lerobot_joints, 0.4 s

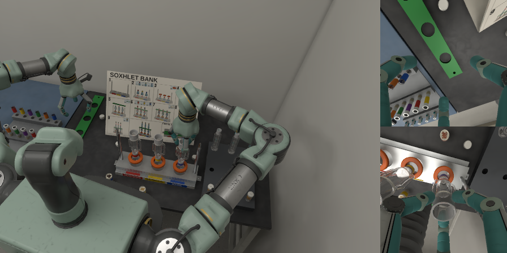R joints 105 29 -98 105 -110 103 -42, 472 -105 217, 0 0 -100, -10 -100 0, 30, tips 0 -23 146, 20 11 146, -20 11 146. L joints 104 55 -111 85 -111 97 -81, 529 402 153, 0 0 -100, 19 -98 0, 87, tips 0 52 146, 45 -26 146, -45 -26 146. Torso joints 342. Base. Camera -136 -253 1008, 66 14 -74, 32 -94 10
{"right_j1.pos": 105.2, "right_j2.pos": 28.8, "right_j3.pos": -98.4, "right_j4.pos": 104.8, "right_j5.pos": -109.8, "right_j6.pos": 103.1, "right_j7.pos": -42.2, "right_grip.pos": 21, "right_thumb_x.pos": 0.0, "right_thumb_y.pos": -23.2, "right_thumb_z.pos": 146.4, "right_index_x.pos": 20.4, "right_index_y.pos": 11.1, "right_index_z.pos": 146.2, "right_middle_x.pos": -20.0, "right_middle_y.pos": 11.4, "right_middle_z.pos": 146.1, "left_j1.pos": 103.8, "left_j2.pos": 55.5, "left_j3.pos": -111.1, "left_j4.pos": 85.2, "left_j5.pos": -111.1, "left_j6.pos": 97.1, "left_j7.pos": -80.6, "left_grip.pos": 62, "left_thumb_x.pos": 0.0, "left_thumb_y.pos": 51.8, "left_thumb_z.pos": 146.5, "left_index_x.pos": 44.7, "left_index_y.pos": -26.0, "left_index_z.pos": 146.1, "left_middle_x.pos": -45.0, "left_middle_y.pos": -25.5, "left_middle_z.pos": 146.4, "t1.pos": 341.7, "forward.pos": 0.0, "left.pos": 0.0, "turn_left.pos": 0.0}

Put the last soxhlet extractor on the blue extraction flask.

{"right_j1.pos": 108.1, "right_j2.pos": 28.5, "right_j3.pos": -97.8, "right_j4.pos": 103.7, "right_j5.pos": -107.9, "right_j6.pos": 105.3, "right_j7.pos": -44.1, "right_grip.pos": 26, "right_thumb_x.pos": 0.0, "right_thumb_y.pos": -28.4, "right_thumb_z.pos": 146.0, "right_index_x.pos": 25.0, "right_index_y.pos": 13.6, "right_index_z.pos": 146.1, "right_middle_x.pos": -24.3, "right_middle_y.pos": 14.2, "right_middle_z.pos": 146.0, "left_j1.pos": 93.2, "left_j2.pos": 47.1, "left_j3.pos": -109.5, "left_j4.pos": 64.5, "left_j5.pos": -107.1, "left_j6.pos": 89.9, "left_j7.pos": -89.5, "left_grip.pos": 62, "left_thumb_x.pos": 0.0, "left_thumb_y.pos": 51.5, "left_thumb_z.pos": 146.4, "left_index_x.pos": 44.7, "left_index_y.pos": -25.9, "left_index_z.pos": 146.0, "left_middle_x.pos": -45.3, "left_middle_y.pos": -25.5, "left_middle_z.pos": 146.3, "t1.pos": 341.6, "forward.pos": 0.0, "left.pos": 0.1, "turn_left.pos": 0.0}
